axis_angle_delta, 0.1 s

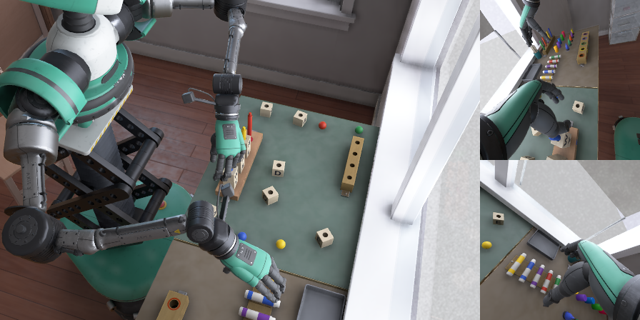R 602 -358 193, 0 -1 -100, 100 0 0, 96, tips 15 -12 123, 21 106 124, 4 106 125, -13 107 122, -28 104 102. L 415 -75 160, -20 -13 -97, -56 83 1, 46, tips 15 -17 124, 24 -77 125, 6 -78 125, -9 -40 66, -22 -39 59. Base. Camera 708 -805 1157, -19 60 -78, 95 31 1

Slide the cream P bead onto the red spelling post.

right position: 0.0 0.0 0.0; thumb: 0.0 0.0 0.0
left position: -0.4 -3.2 -2.6; rotation: -0.07 0.04 1.00 21.1; thumb: 0.0 0.0 0.0; index: 0.0 0.1 0.0; middle: 0.0 0.1 0.0; ring: 0.0 0.0 0.0; little: 0.0 0.0 0.0
base: 0.0 0.0 0.0
